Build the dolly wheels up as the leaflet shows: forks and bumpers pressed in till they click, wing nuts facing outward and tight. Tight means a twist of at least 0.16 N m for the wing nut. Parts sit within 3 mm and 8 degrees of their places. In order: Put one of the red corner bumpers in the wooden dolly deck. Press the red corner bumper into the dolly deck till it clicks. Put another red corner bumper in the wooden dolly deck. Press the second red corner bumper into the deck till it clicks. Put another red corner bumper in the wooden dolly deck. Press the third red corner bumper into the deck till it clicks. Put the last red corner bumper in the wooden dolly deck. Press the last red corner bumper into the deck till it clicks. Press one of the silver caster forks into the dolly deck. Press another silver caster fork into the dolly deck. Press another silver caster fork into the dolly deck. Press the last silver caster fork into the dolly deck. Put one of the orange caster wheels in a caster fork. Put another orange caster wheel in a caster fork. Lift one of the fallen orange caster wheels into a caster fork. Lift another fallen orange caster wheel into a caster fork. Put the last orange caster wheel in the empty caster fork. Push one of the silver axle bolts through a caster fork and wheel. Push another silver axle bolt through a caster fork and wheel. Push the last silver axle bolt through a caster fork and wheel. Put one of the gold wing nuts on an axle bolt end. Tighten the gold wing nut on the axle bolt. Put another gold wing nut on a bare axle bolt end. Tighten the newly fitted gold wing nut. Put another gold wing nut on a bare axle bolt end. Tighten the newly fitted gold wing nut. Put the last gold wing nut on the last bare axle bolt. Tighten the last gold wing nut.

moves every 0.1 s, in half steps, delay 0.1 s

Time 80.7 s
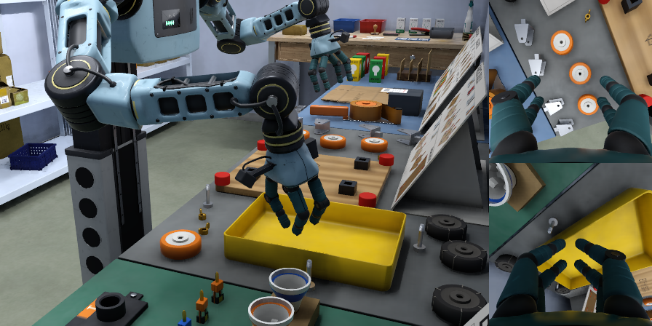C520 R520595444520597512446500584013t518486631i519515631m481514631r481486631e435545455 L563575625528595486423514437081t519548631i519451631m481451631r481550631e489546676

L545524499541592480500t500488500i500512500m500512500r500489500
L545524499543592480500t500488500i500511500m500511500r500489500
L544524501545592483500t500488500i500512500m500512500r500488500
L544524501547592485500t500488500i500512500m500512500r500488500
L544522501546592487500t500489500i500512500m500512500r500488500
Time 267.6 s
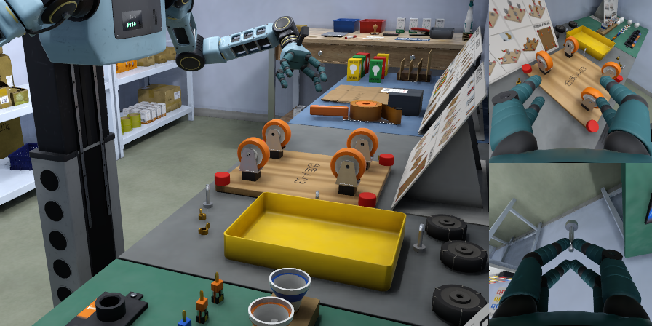C520 R380581392461586468563500422002t519492631i519511631m481506630r481494630e358541472 L538568600516550415405483472083t519550631i519450631m481450631r481550631e457558665

hold
R524498530513498496500 L478502472515514494500t500497500i500502500m500502500r500498500
R547498562526496492500 L454506441530532488500t500487500i500511500m500512500r500489500
R577498596539492486500 L427508404545552481500r500488500
R594498617549490481500e513512496 L410510383552566479500t500487500i500511500m500511500r500489500
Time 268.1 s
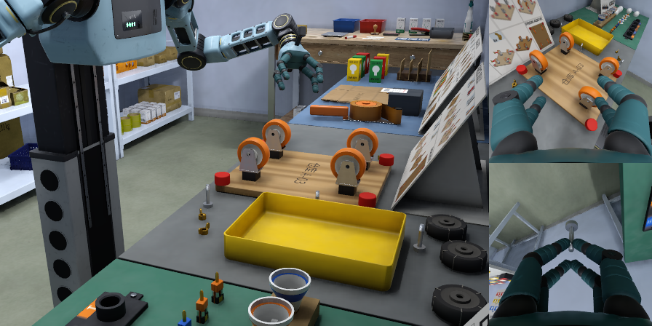C520 R384581397463589474563504423002t519492631i519511631m481506630r481494630e359541472 L534569595511556418403489480072t519543631i519455631m481455631r481545631e458558665

R606496629554488476500e506492487 L400510372554576478500t500488500i500511500m500511500r500489500e620458496
R611496636556488474500e499476480 L400510372553580482500t500495500i500512500m500511500r500488500e639472462
R610496640559488472500e498468475 L413510392545572486500t500495500i500506500m500505500r500495500
R610496642559486470500e499472478 L432506417534558491500t500497500i500505500m500505500r500495500
R610498642557486468500e505482481 L457502451521538495500t500495500i500505499m500506499r500495499
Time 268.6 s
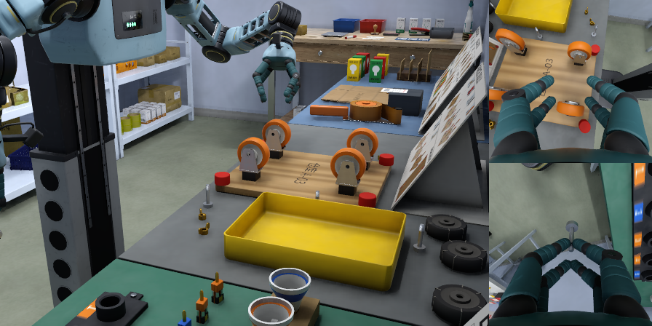C520 R407581425480598506572519433002t519492631i519511631m481506630r481494630e359539470 L515572571484582446404500529045t519530631i519469631m481469631r481531631e483552660

R610496644558488466500e511496483 L475500476t500487497i500519495m500520495r500480495
R608496644556488464500e511494483 Lt500496499i500507498m500507498r500493498
R608496644554488462500e514504488 Lt500503501i500498501m500498501r500502501
R610498644552488461500e515514492 Lt500507502i500492502m500491502
R610498644553490459500 Lr500507502
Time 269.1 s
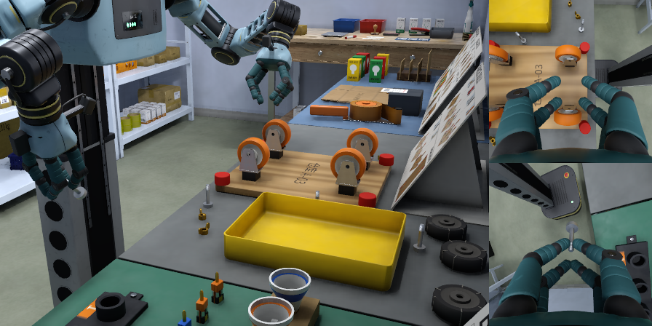C520 R426580450497593536581523446002t519492631i519511631m481506630r481494630e361538467 L512572568480585451407500538032t519525631i519477630m481477630r481523630e487553657

R610498642551490457500
R610498642551492455500
R610498642549492455500
R610498644548494453500
R610498644546496452500
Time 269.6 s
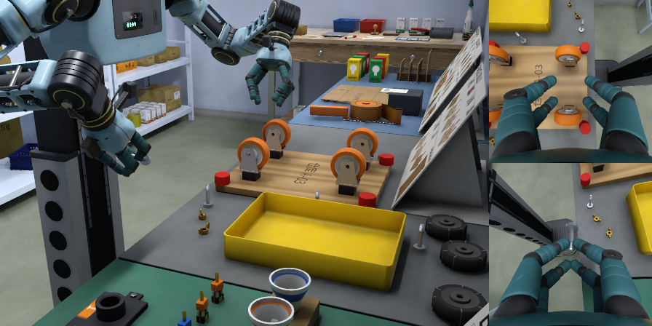C520 R450581480518573566590514460002t519492631i519511631m481506630r481494630e368546467 L512572568480585451407500538039t519528631i519472631m481472631r481528631e487553656

R612498644544498452500
R612496644534500461500
R612496644523500471500
R612494644
R612494644
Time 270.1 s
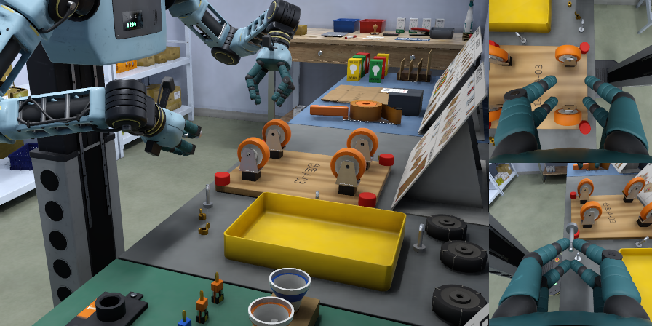C520 R472580508531552580593501463002t519492631i519511631m481506630r481494630e379559471 L512572568480585451407500538039t519528631i519472631m481472631r481528631e487553656

R614494645
R612494644503502496500e627560541
R612494644e631556558
R608494642
R593494623t499506497i501490496
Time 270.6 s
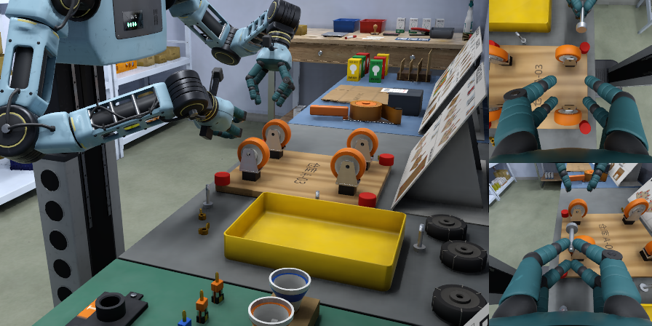C520 R494580535532550580593501463002t519492631i519511631m481506630r481494630e403570478 L512572568480585451407500538039t519528631i519472631m481472631r481528631e487552657

R572494598i501490496
R543494561i501490496
Ri501490496
Ri501490496
Ri501490496
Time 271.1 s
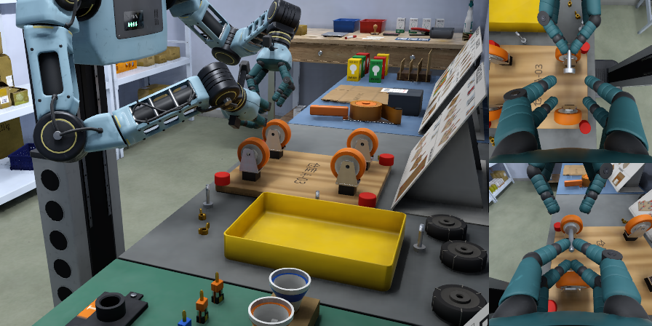C520 R504580548532550580593500462002t518492631i519511631m481506630r481494630e414572484 L512573568480585451407500538039t519528631i519472631m481472631r481528631e487552657

Ri501490496
Ri501490496
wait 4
R498498498
hold
hold
L496518489491500503500t500495500i500505500m500505500r500495500
L491536478483500506500
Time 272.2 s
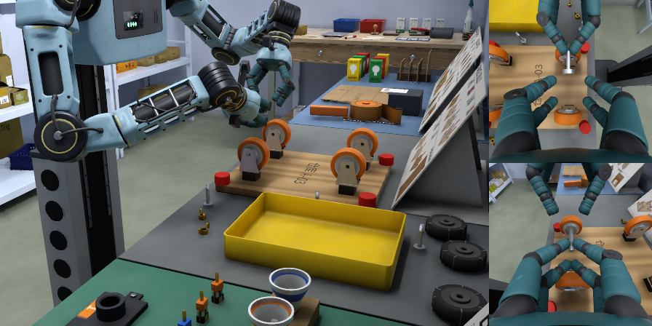C520 R504579548533550580593500462002t518492631i519511631m481506630r481494630e415572485 L512573568480585451407500538039t519528631i519472631m481472631r481528631e487552657

R496500499 L490546472477500507500t500495500r500495500
L489542476479498507500t500495500i500505500m500505500r500495500
L492528485t500495500i500505500m500505500r500495500
L495514491491498503500t500495500r500495500
Lt500494500i500505500m500504500r500495500
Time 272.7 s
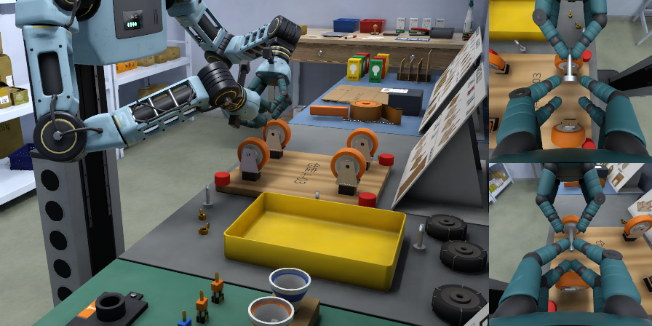C520 R504579547533550580593500462002t518492631i519511631m481506630r481494630e415572485 L511580564476577441407500537024t519520631i519480631m481479631r481520631e482556657

Lt500495500i500505500m500504500r500495500
Lt500494500m500504500r500495500
R498498500 Lt500500499i500499500m500504500r500495500
Lm500504500r500495500
Lt500501499m500504500r500495500
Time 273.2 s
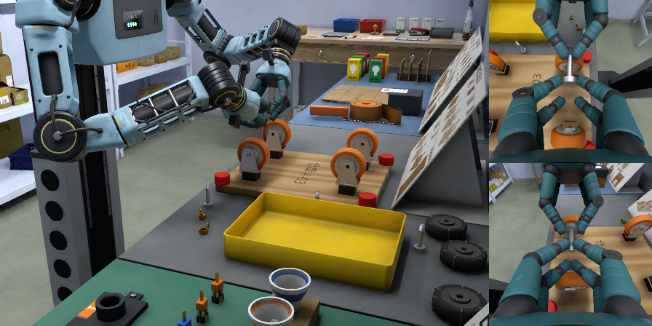C520 R504579547533550580593500462002t518492631i519511631m481506630r481494630e415572485 L511580563476576440407500537019t519516631i519481632m481485631r481513631e481557657

Lm500504500r500495500
Li500501500m500504500r500495500
Lm500504500r500495500
Lm500504500r500495500
Lt500498500i500505499m500503499r500497499
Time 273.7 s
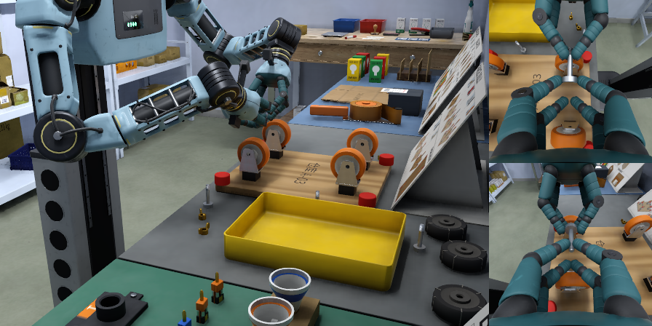C520 R504579547533550580593500462002t518492631i519511631m481506630r481494630e415572485 L511580563476576440407500537020t519517631i519481631m481490631r481506631e481557657

Lt500494498i500510497m500506497r500493496
Li500511496m500507496r500492495
Lt500493498m500508497r500491496
Rt500505498i500493497m500494497r500506497 Li500510497
Rt500502499i500497499m500498499r500502499
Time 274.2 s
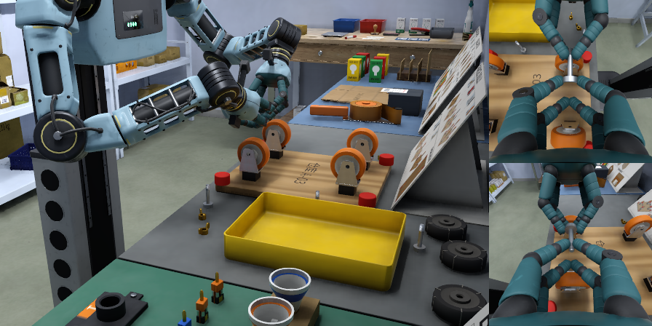C520 R504579547533550580593500462002t518492631i519511631m481506630r481494630e415572485 L511580563476576440407500537016t519515631i519483631m481492630r481504630e481557657

Rt500499500i500501500m500501500r500499500
Rt500497500i500503500m500503500r500497500
Rt500495500i500505500m500505500r500495500
Rt500482500i500517499m500517500r500483500
Rt500473500i500527499m500528500r500471500
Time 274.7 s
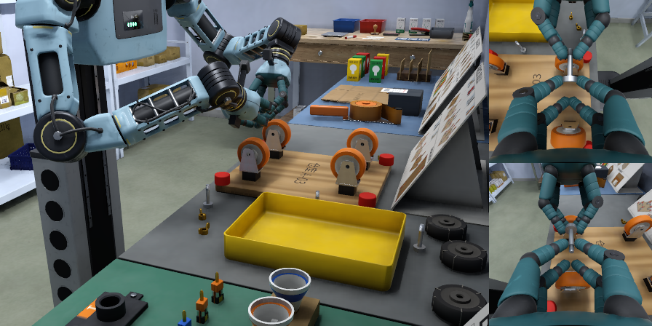C520 R504579547533550580593500462010t518489631i519514631m481510630r481491631e415572485 L511580563476576440407500537016t519515631i519483631m481492630r481504630e481557657

Rt500465500i500535500m500537500r500462500
Rt500473500m500531500r500469500
hold
hold
hold
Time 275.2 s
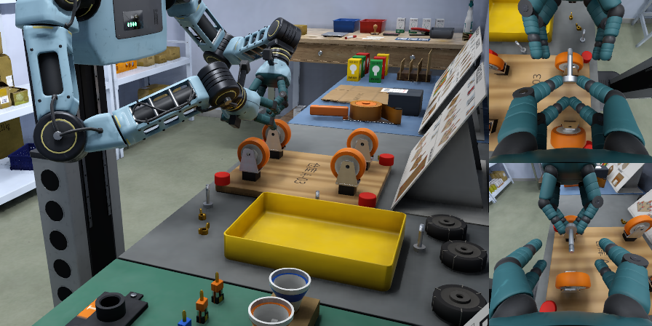C520 R504579547533550580593500462083t518450631i519550631m481549631r481452631e415572485 L511580563476576440407500537016t519515631i519483631m481492630r481504630e481557657

R496502497t500499500i500501500
R494512487504500499500r500499500
R491526476511500496500 L498502500
R489536468515500494500 L498518502507500497500
R487542464517500492500 L497536504511500496500
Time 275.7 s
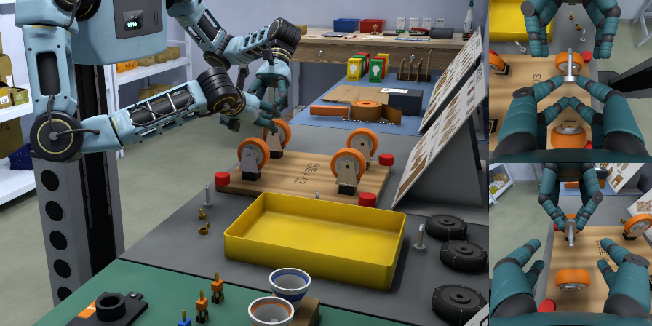C520 R503582545533546582593500462086t518449631i519551631m481551631r481449631e412573484 L511581563476577440407500537016t519515631i519483631m481492630r481504630e481557657

R487544468517500492500 L497552506515500494500
R490546472517500492500 L497558506515500494500
R492546483517500492500 L499558506515500494500
R498544490517500492500 L499556506513500494500
R499544496517500492500 L497552504511500496500
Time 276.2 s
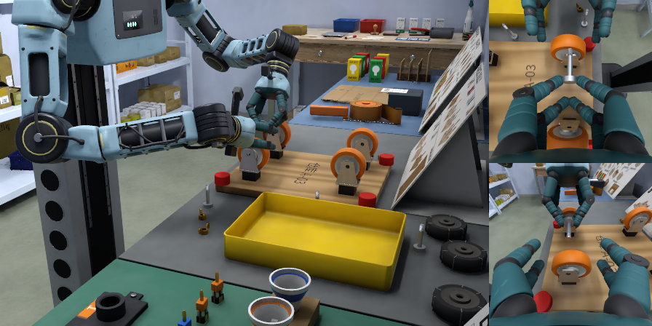C520 R502590540535535587593500462086t518449631i519551631m481551631r481449631e407573485 L511590564479582447407500537016t519515631i519483631m481492630r481504630e480557656

R502546500517500492500 L497548504
R502546502517500492500 L498544502
R503544505517500492500 L498538502502500498500
R501532504 L498526502
hold
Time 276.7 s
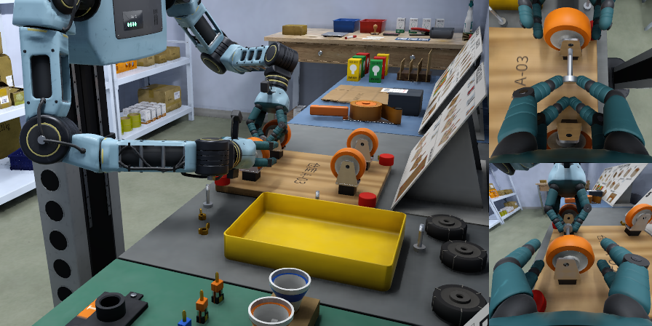C520 R503598540536523590593500463086t518449631i519551631m481551631r481449631e407575490 L511599565480585451407500537016t519515631i519483631m481492630r481504630e479559655

hold
hold
hold
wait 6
Rt500511500i500489500m500488500r500512500 L499502496494500501500
L497502493489500504500
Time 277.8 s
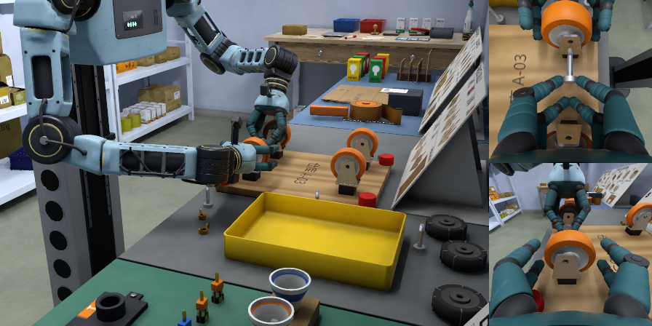C520 R503600541537521591593500463086t518449631i519551631m481551631r481449631e407575491 L511601565480585451407500537016t519515631i519483631m481492630r481504630e479559655

Rt500511500i500489500m500488500r500511500 L496504489485502506500
Rt500499500i500495500m500499500r500504500 L494502489487500504500
Rt500503500i500495500m500495500r500505500 L493502491491500503500
R498500500t500507499i500491499m500489499r500510499 L495500491496500501500
L495500493
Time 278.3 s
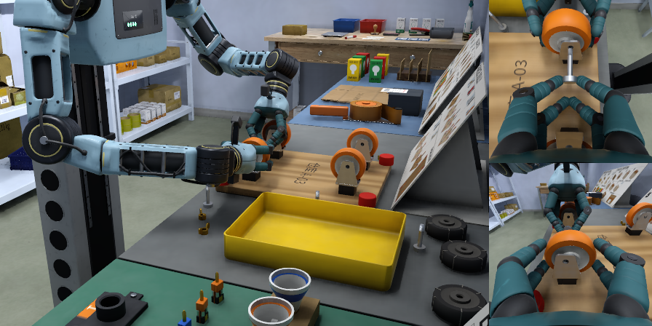C520 R503600541537521591593500463065t518459631i519540631m481540631r481460631e407575491 L510601563478580445407500537016t519515631i519483631m481492630r481504630e477560655

Rt500507499i500491499m500489499r500511499 L495498493
hold
hold
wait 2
R493496503
R489492504
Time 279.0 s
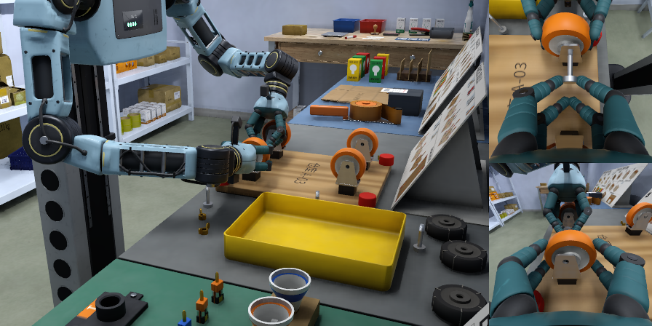C520 R503600541537521591593500463062t518461631i519539631m481539631r481461631e407575491 L510601562478580444407500538016t519515631i519483631m481492630r481504630e477560654

R489492504
hold
hold
hold
hold
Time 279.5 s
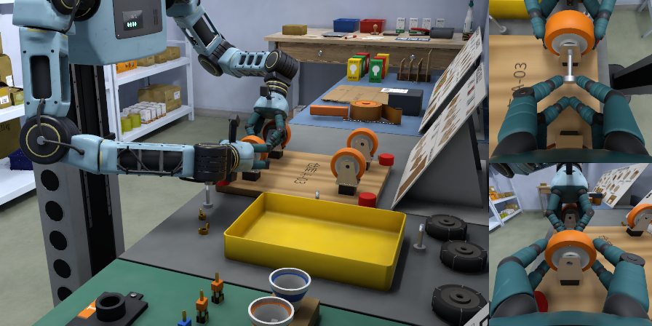C520 R502599541537521591593500463062t518461631i519539631m481539631r481461631e406575491 L510601562477580444407500538016t519515631i519483631m481492630r481504630e477560654

L495500493
L494500487
L489498478
L486498472
L485498467
L485498467
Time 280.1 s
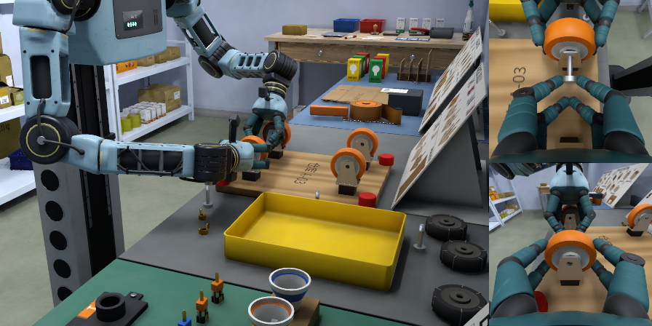C520 R502599541537521591593500463062t518461631i519539631m481539631r481461631e406575491 L508601558477580445407500538016t519515631i519483631m481492630r481504630e478562652

L486498470
L488498474
L491498480
hold
hold
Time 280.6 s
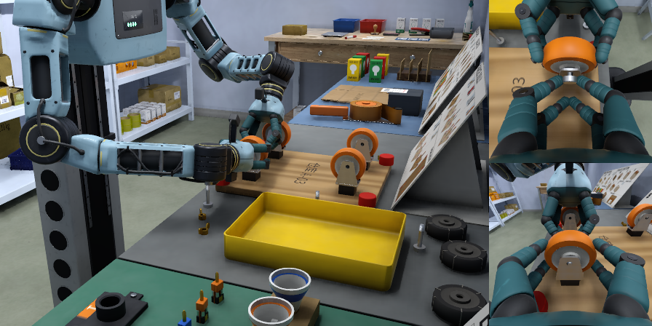C520 R502599541537521591593500463062t518461631i519539631m481539631r481461631e406575491 L507601553477580445407500538016t519515631i519483631m481492630r481504630e478563648

hold
L498500500
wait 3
Rt500503500i500496500m500495500r500505500 Lt500497499i500505498m500504498r500496498
Rt500501500i500501500m500501500r500501500 Lt500499500i500501500m500501500r500501500
Rt500498500i500502500m500502500r500498500 Lt500502500i500498500m500498500r500502500
Rt500496500i500504500m500504500r500496500 Lt500504500i500496500m500496500r500504500
Rt500494500i500505500m500505500r500494500 Lt500510500i500491500m500487500r500514500
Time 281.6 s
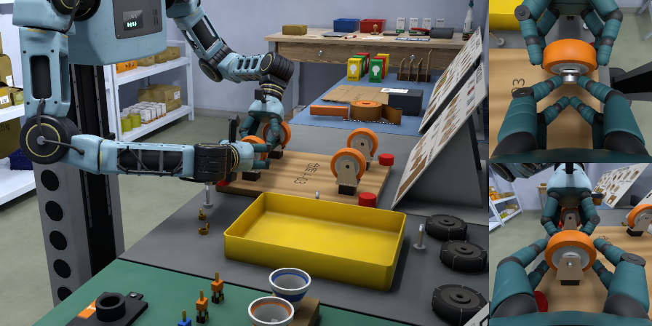C520 R502599541537521591593500463065t519460631i519541631m481541631r481459631e406575491 L506601553478580444407500538019t519517631i519481631m481491631r481506631e478563648

Rm500505500r500494500 Li500491500m500487500r500516500
Rm500503500r500497500 Lt500504500i500497500r500514500
Rt500499500m500501500r500499500 Li500501500
R493498491r500501500 L499496506t500498500
R486494472 L502492512
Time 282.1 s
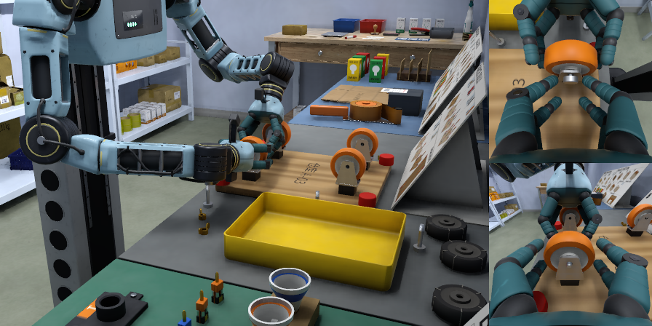C520 R502599541537521591593500463074t519454631i519545631m481545631r481454631e406575491 L506601553478580444407500538033t519524631i519475631m481478631r481522631e478563648

R479492454 L507484521
R474490444 L508472526
R472484433500504502500 L510458530
R474474419497510508500 L510446530
R472462401494518513500 L505442521497510493500
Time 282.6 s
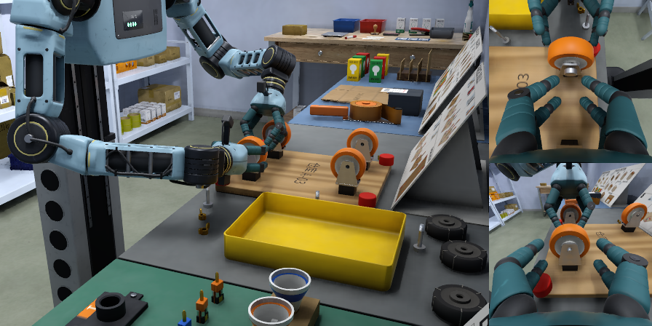C520 R498597532537522590592500462074t519454631i519545631m481545631r481455631e402574487 L508597557478580444407500538030t519523631i519476631m481478631r481523631e479562651

R469450382491526519500 L496444501493526481500
R467442368489530521500 L483448481489546464500
R467438359489534523500 L475446466485562451500
R465436355489536523500 L468448455484572443500
R465436355491536521500 L463450448483578439500
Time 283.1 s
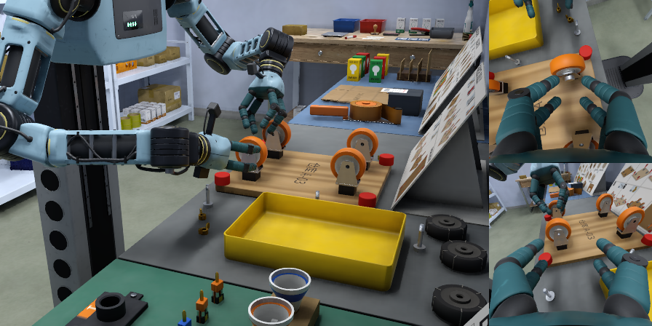C520 R493588508550533580583508445074t519454631i519545631m481545631r481455631e391567477 L507586556480581445420519557030t519523631i519477631m481477631r481523631e482559653

R465436355491536521500 L460460441483580437500
R467436356491538519500e455454465 L455468437483582437500
R467436356491538519500 L453478434485582437500
R467436356491540517500 L453484434487584437500
R469442368494536515500 L454490432487584437500
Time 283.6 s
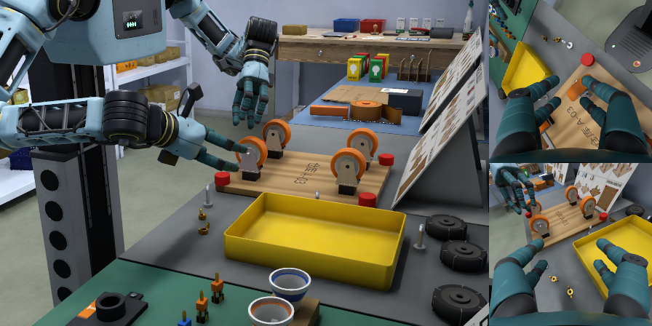C520 R487576479562546564565515426074t519454631i519545631m481545631r481455631e381558469 L499580544485583446475550583030t519523631i519477631m481477631r481523631e489559645

R474452391494532513500 L452494432489584440500
R481466422497522510500 L452498432489584440500
R490480458 L451502434491584440500
R495490481498506502500 L453508434491584440500
L455514437493584440500
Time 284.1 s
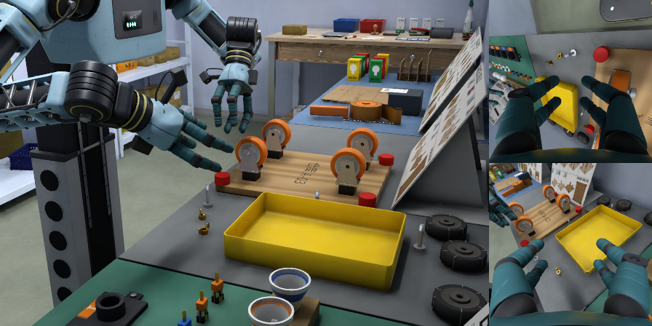C520 R483569461568552551551517416074t519454631i519545631m481545631r481455631e377552465 L490579531489585448544551574030t519523631i519477631m481477631r481523631e495558633

L457522439493586440500
L458530441495586439500
L460542445495586441500
R499498504 L463550450497586441500
L469552461496578447500
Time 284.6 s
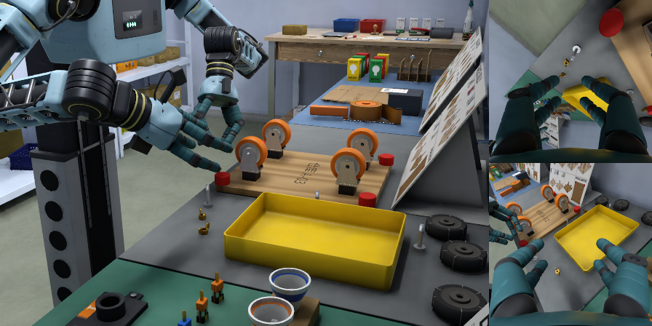C520 R483569460568553550550516415074t519454631i519545631m481545631r481455631e377552465 L482585518494586449592525532030t519523631i519477631m481477631r481523631e500556620

L476544470499566455500
L485532482499546469500
L491518491499526482500
hold
hold
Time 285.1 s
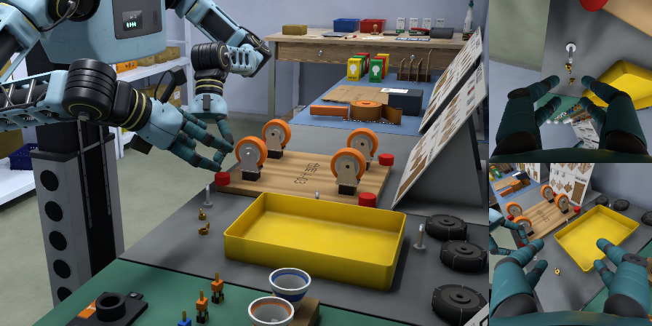C520 R483568460568553550550516415074t519454631i519545631m481545631r481455631e377552465 L478592513497587450600500496030t519523631i519477631m481477631r481523631e502554613

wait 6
R499498506 L499500506
hold
hold
R499498504
hold
hold
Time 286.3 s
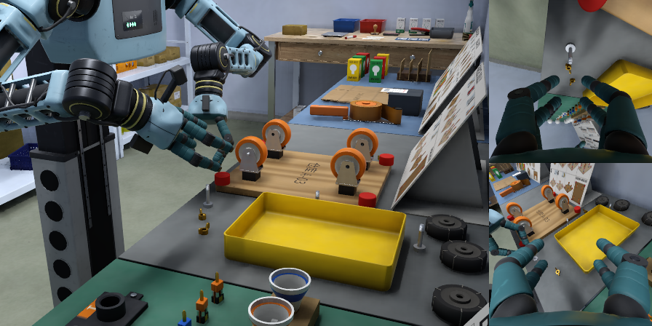C520 R483568461568553550550516415074t519454631i519545631m481545631r481455631e376552465 L478592513498586450600500495030t519523631i519477631m481477631r481523631e502554613

L497530495t500496499i500506498m500504499r500496499
L498558490t500486495i500521492m500519493r500480493
L496576487502500500500t500495499i500508498m500507499r500493499
L498574488t500486495i500522491m500522491r500478491
L497556491t500505503i500492504m500493504r500508504
L499536496
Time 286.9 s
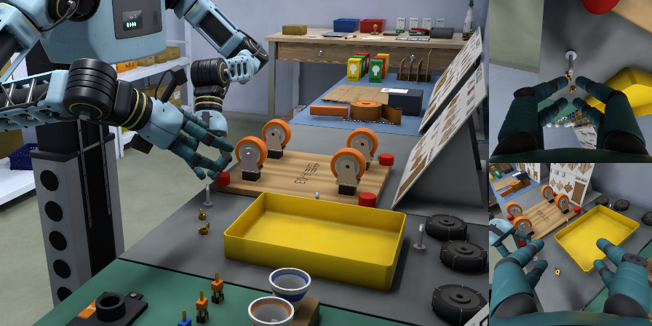C520 R483568461568553550550516415074t519454631i519545631m481545631r481455631e377552465 L478602511497587451600500495008t519514629i519490627m481489627r481511628e500556612

L498518500i500486506r500512505
Lt500504501i500492502m500493502
hold
L500500502i500499500
hold
